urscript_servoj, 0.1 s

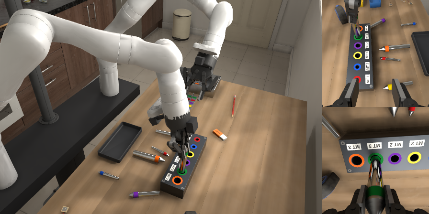R joints 19 43 -19 61 22 67 142, 652 -63 155, 25 -1 -97, 0 100 -1, 24. L joints -26 41 -39 76 -22 67 93, 591 157 211, 0 -71 -71, -100 0 0, 45. Camera 839 -599 767, -35 70 -62, 88 47 3
servoj([0.3246, 0.7422, -0.3336, 1.0665, 0.3906, 1.1723, 2.4749]) # right
rq_move(185) # right
servoj([-0.4529, 0.7136, -0.6874, 1.3335, -0.3834, 1.1673, 1.6260]) # left
rq_move(121) # left

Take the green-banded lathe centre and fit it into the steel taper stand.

servoj([0.3221, 0.7500, -0.3313, 1.0915, 0.3958, 1.1388, 2.4666]) # right
rq_move(255) # right
